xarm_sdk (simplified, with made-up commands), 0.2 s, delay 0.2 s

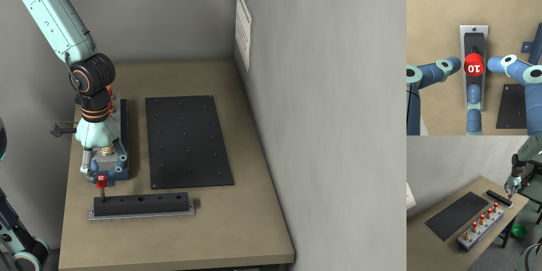R 439 -127 115, 0 0 -100, 14 99 0, 36, tips 0 -26 146, 23 13 146, -22 13 146. Base. Camera 1002 -1280 1028, -22 81 -54, 96 27 1
arm.set_servo_cartesian([439.0, -126.6, 115.1, -179.9, -0.1, 171.9])
arm.set_gripper_position(217)
arm.move_thumb(0.0, -26.4, 146.1)
arm.move_index(22.8, 13.3, 146.4)
arm.move_middle(-22.3, 12.7, 146.1)
base.move(0.0, 0.0, 0.0)

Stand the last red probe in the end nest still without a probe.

arm.set_servo_cartesian([439.3, -126.7, 87.9, -179.9, -0.2, 171.9])
arm.set_gripper_position(170)
arm.move_thumb(0.0, -22.4, 146.1)
arm.move_index(18.8, 11.4, 146.4)
arm.move_middle(-19.3, 10.7, 146.1)
